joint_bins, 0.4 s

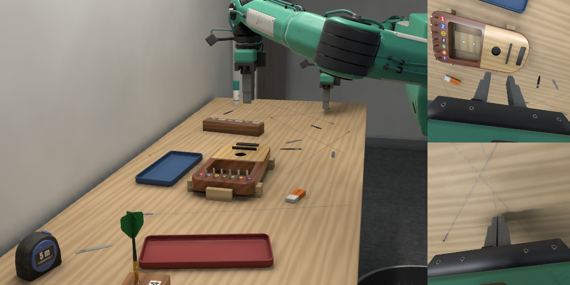R joints 100 84 -105 136 -95 84 55, 385 -367 32, 4 0 -100, -4 -100 0, 1. L joints 108 51 -93 104 104 -98 53, 558 259 191, -1 0 -100, -2 -100 0, 30. Torso joints 507. Base. Camera 339 1514 462, 23 -93 -29, -97 -23 -2

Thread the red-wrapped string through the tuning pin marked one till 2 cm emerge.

140 142 147 149 115 123 120 0 128 128 128 128 128 128 128 69 128 128 128 128
